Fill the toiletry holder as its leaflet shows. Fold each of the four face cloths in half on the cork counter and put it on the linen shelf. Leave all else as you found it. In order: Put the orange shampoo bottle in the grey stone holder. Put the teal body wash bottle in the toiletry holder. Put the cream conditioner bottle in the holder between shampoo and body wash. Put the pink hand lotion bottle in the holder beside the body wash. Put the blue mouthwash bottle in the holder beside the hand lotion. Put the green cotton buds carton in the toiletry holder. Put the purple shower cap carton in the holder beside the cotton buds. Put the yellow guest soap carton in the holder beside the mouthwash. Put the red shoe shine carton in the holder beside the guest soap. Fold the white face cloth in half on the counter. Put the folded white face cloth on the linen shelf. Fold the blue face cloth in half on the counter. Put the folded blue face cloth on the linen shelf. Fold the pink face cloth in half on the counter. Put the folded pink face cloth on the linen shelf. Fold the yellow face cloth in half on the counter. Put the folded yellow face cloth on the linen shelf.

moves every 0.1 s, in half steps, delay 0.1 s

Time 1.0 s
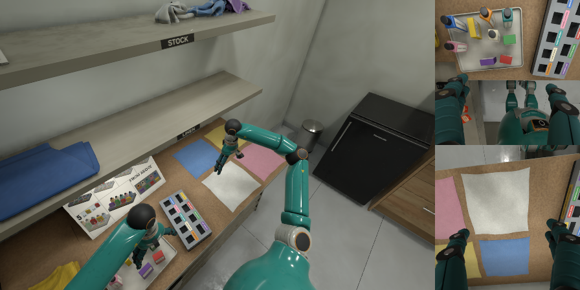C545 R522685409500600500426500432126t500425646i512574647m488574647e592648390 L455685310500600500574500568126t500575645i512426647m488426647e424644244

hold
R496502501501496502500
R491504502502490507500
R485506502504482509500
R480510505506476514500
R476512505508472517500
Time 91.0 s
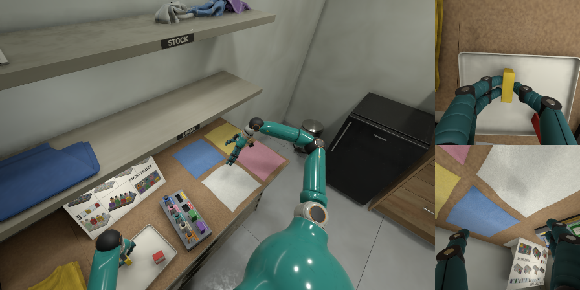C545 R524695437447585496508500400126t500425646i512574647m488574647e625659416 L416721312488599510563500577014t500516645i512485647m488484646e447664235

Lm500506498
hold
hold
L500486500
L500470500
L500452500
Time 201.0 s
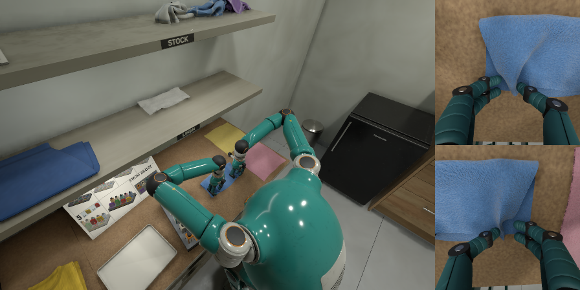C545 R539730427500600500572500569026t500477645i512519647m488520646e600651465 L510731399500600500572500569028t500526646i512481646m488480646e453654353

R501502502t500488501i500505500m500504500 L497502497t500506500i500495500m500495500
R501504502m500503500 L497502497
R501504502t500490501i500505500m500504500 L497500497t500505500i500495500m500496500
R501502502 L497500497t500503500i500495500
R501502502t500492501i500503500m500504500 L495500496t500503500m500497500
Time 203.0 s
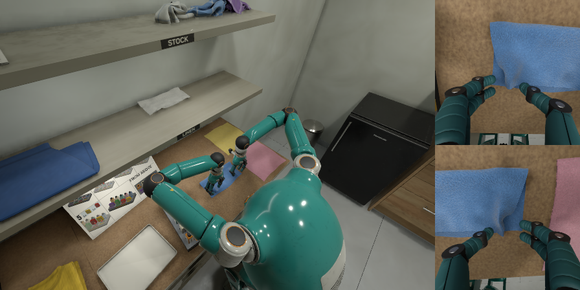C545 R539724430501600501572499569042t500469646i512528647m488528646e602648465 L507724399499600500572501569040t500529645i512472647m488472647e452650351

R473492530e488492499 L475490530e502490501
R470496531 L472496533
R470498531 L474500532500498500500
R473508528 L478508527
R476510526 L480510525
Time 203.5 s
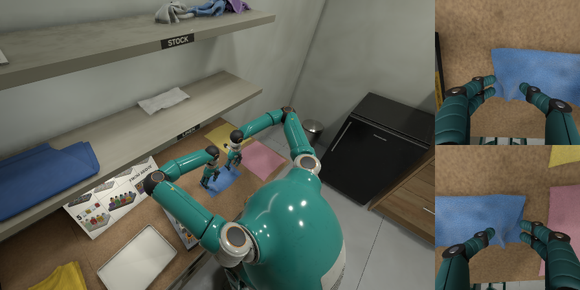C545 R531722437501600500572499570041t500470645i512528647m488528646e598648464 L500723407499600499571501570040t500529645i512472647m488472647e453650351

R478512525 L480512525
R479510523 L481510524
R482508518 L484508518
R488506511 L490506512
L496504505
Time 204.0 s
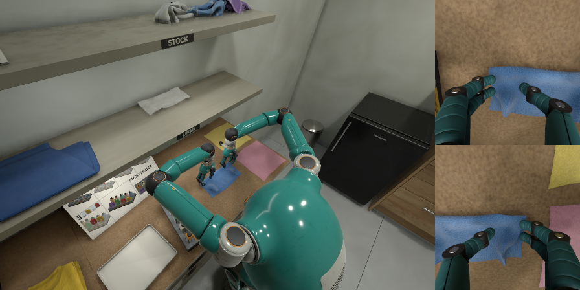C545 R526725443501600500572499570041t500470645i512528647m488528646e595650464 L495725413499600499571501570040t500529645i512472647m488472647e453652353

hold
R500500500500498500500
hold
hold
R504498493 L506496493
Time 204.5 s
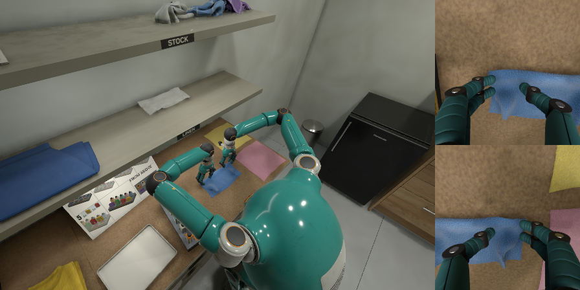C545 R525725444501600500571499570041t500470645i512528647m488528646e595650464 L495726413499600500571501570040t500529645i512472647m488472647e453652353

R511494484 L512494487
R517490476500502500500 L518490480
R523488469i500499500 L524488476m500501500
R525488465t500501500m500499500 L527490472
R525492465t500503500i500498500m500497500 L529494473i500501500
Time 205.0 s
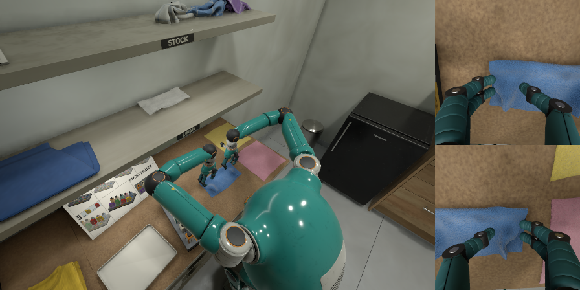C545 R530723438501600500572499570041t500470645i512528647m488528646e598649464 L500723409499600500572501570039t500529645i512472647m488472647e453650352

R525500465500502500500t500505499i500496499m500496499e505488497 L529500471t500495499i500504499m500503499
R525506465t500503500i500497500m500497500e506492500 L529506471498502499500t500497500i500503500m500503500
R523510469t500504499i500496499m500497499 L524514474t500496499i500503499m500504499
R520518475t500510497i500492498m500493498 L521520479t500490497i500509498m500509498e501506504
R510516486t500502500i500498500m500499500 L512516489t500498500i500502500m500502500
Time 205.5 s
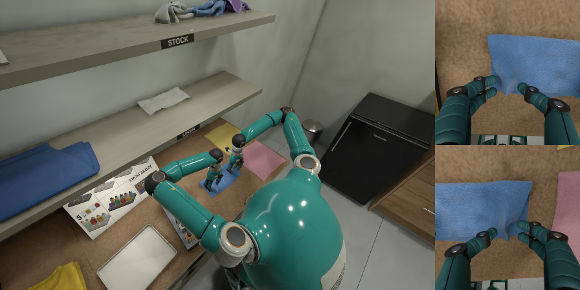C545 R536724429500600501572499569031t500475645i512523646m488524646e599648464 L507725401499600499572501569032t500525645i512476646m488476646e453650352

R506522493t500497501i500502501m500501501 L506522493t500494499i500505499m500505499
R502520499t500495502 L501520498t500505502i500496501m500496501
R500514500m500502501 L499514502
L499508502m500496501
R500502500
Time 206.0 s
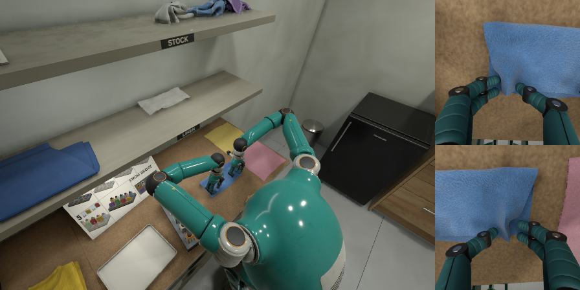C545 R537728428501600501572499569031t500475645i512524647m488524646e599650465 L508730400499600499572501569030t500524645i512477646m488477646e453652353

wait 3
Rt500504499i500497499m500497499 Lt500496499i500503500m500503500
Rt500502500i500499500m500498500 Lt500498500i500502500m500502500
Rt500505499i500496499m500496499 Lt500494498i500504499m500504499
Rt500502500i500498500m500498500 Lt500498500i500502500m500502500
Rt500502500 Lt500497500i500503500m500503500
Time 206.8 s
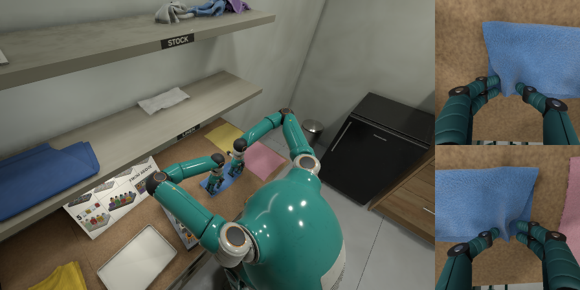C545 R537729428501600501572499569024t500479645i512521646m488521646e599650465 L508730400499600499572501569024t500520644i512479646m488479646e453653353

Rt500507498i500495499m500495499 Lt500501501i500501501m500501501
Rt500501500i500499500m500499500 Lt500496499i500503499m500503499
Rt500505499i500496499m500496499 Lt500499500i500502500m500502500
Rt500499501i500501501m500501501 Lt500497499m500502499
Rt500505499i500496499m500496499 Lt500493498i500506499m500506499
Rt500500501i500500501m500500501 Lt500487495i500510497m500510497
R498500499t500504499i500496499m500496499 Lt500488496i500510497m500510497
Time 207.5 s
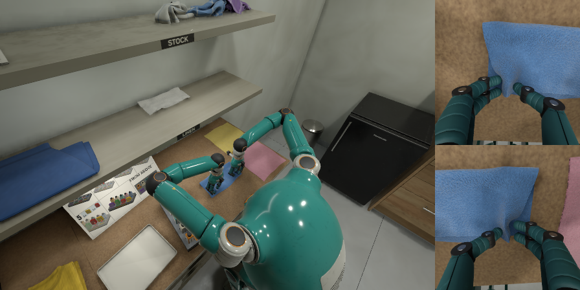C545 R537729428501600501572499569015t500485644i512517646m488517646e599650465 L508730400499600499572501569013t500515643i512484646m488485645e453652353

Rt500498501i500501501m500501501 Lt500491497i500508498m500508498
Rt500504499i500497499m500497499 Lt500497500m500504500
Rt500500501i500499501m500499501 Li500502500
Rt500501500i500499500m500499500 Lt500498500
Rt500506498i500495499m500495499 Lt500499501i500501501m500501500
Rt500501500i500499500m500499500 Lt500501502i500499501m500500501
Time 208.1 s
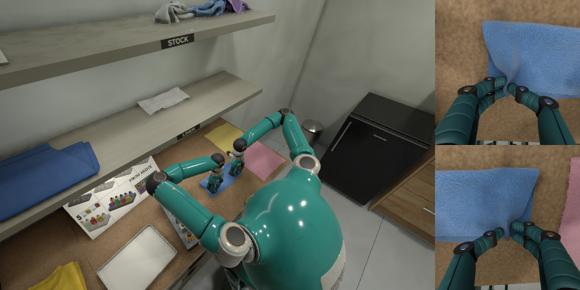C545 R537728428501600501572499569010t500487644i512514646m488514646e598650465 L508730400499600499572501569000t500508642i512491645m488491645e453652353

Rt500504499i500496499m500496499 Lt500500501i500501500m500501500
Rt500498502i500501501m500501501 Lt500498500i500502500m500503500
Rt500504499i500496499m500496499 Lt500499500i500501500m500502500
Rt500510495i500492497m500492497 Lt500501500m500501500
Rt500514494i500489496m500489496 Lt500499500i500501500m500502500
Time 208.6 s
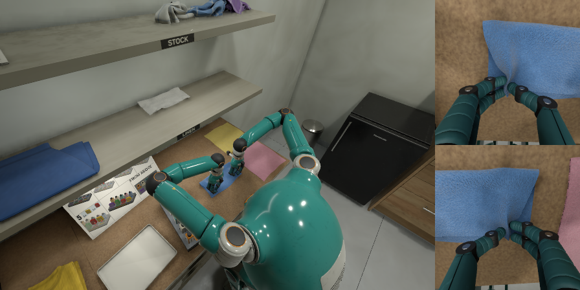C545 R537728428501600501572499569001t500492643i512510645m488510645e598650465 L508730400499600499572501569000t500509644i512491645m488491646e453652353

Lt500496499i500504499m500504499
Lt500493497i500505498m500506498
Rt500509496i500492497m500494498 L500500500t500488494i500509496m500510495
Lt500487494i500509496
Ri500491497m500493498 Li500509496
Lm500509496
hold
Rt500510495i500491496m500493497
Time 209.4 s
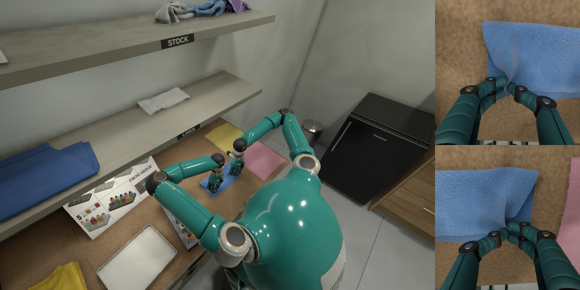C545 R537728427501600501572499569000t500494643i512508645m488506645e598650465 L508730400499600499572501569000t500507644i512493645m488493645e453652353

L500500500
R500498500 L500498500
R499494502 L500494500
R499488502 L500488500
R499486502 L499484502
R499484502 L498484501
R499484502 L498484501
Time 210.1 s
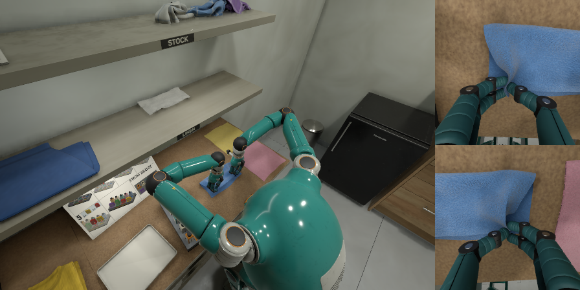C545 R537725428501600500572499569000t500494643i512508645m488506645e599649465 L508727400499600499572501569000t500507644i512493645m488493645e453651353

R499488502 L498486499
R500492500 L500490500
hold
R500498500
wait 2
R499494502 L498492501
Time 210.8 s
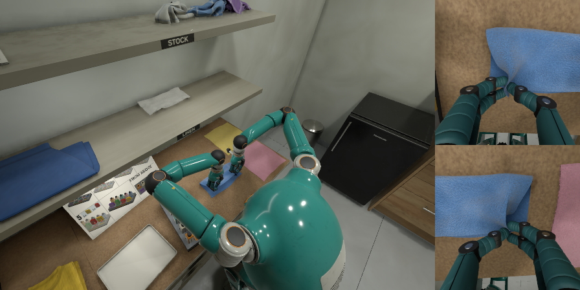C545 R537723428501600501572499569000t500494643i512508645m488506645e599648464 L508724401499600499572501569000t500507644i512493645m488493645e453650352

R499488504 L496486501
R501490504t500506498i500494498m500496499 L494490500t500492497i500506498m500506498
R503496505t500497501i500501500m500503501 L495498496t500501500i500498500m500499500
R505498506t500491502i500506501m500508502 L495500494t500507501i500494501m500494501
R505500506t500491502i500506501m500509502 Lt500508501i500493501m500493501
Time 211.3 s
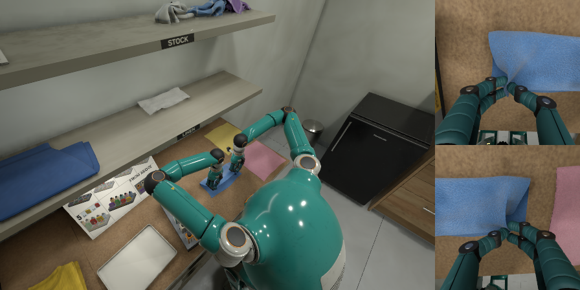C545 R537722429500600501572499569000t500492644i512509645m488507645e601647464 L507723400499600499572501569000t500508644i512492645m488492646e453649351

R503500503t500490502i500508501m500509501 L497498497t500510501i500491501m500491501
R503500503t500495501 L497498497t500506501i500495501m500495501
R503498503t500494500i500506500m500506500 L497498497t500506500i500494500m500494500
R505498504 L497500497t500504500
Rt500495500i500505500m500505500 L495500496t500505500i500495500m500495500
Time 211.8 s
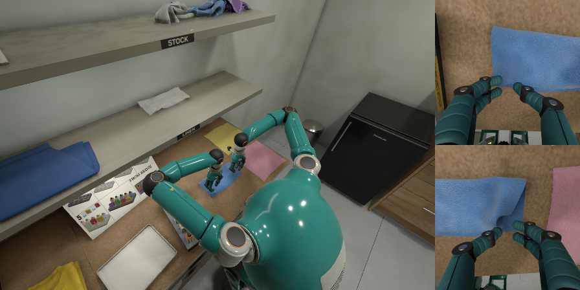C545 R538721430501600501572499569020t500481645i512518646m488518646e602647464 L506722399499600499572501569020t500519645i512482646m488482647e452648350

R503500503 L497500495
L499500498
hold
hold
hold
R496500505t500498500i500502500m500502500
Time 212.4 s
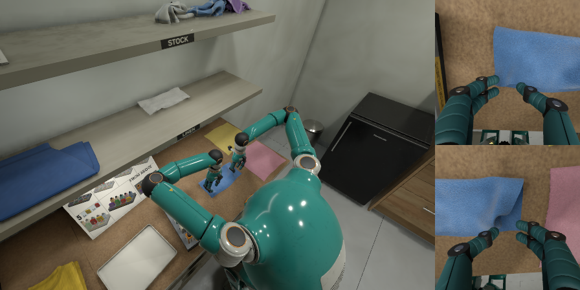C545 R538721430501600501572499569028t500477646i512522646m488522647e603647464 L505722399499600499572501569028t500523645i512478647m488478647e452648349

R491500510t500496500i500504500m500504500
R485500515t500496500i500504500m500504500
R483502516t500497500i500504500m500504500
R480502517t500496500i500504500m500504500
R480502519t500496500i500504500m500504500e488494499
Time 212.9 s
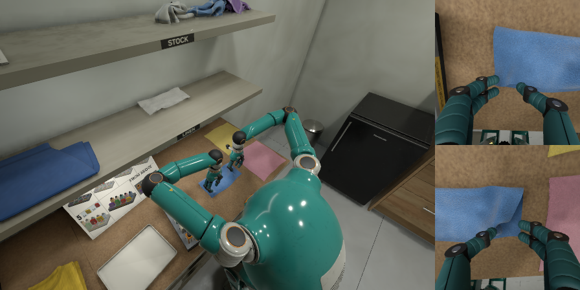C545 R535721434501600500572499569038t500472646i512527647m488527647e601648465 L505722399499600499572501569028t500523645i512478647m488478647e452648349

R485506516t500496500i500504500m500504500e492500500
R488512513e490504499
R494520507e493512502
R495522503e493510502 L500498500e499496498
R500526500 L499502498500500500500
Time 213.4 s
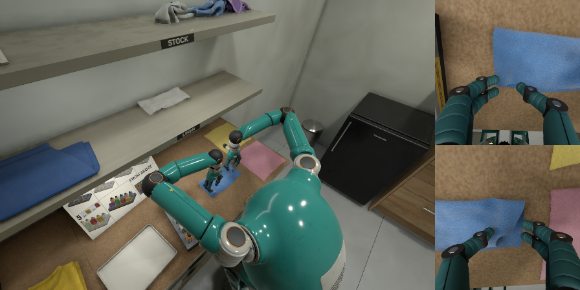C545 R532726437501600500572499569045t500468646i512531647m488531647e599650465 L505723398500600498572501569028t500523645i512478647m488478647e451649349

R498516501
R502524499
R500514500
L500498500
R500502500
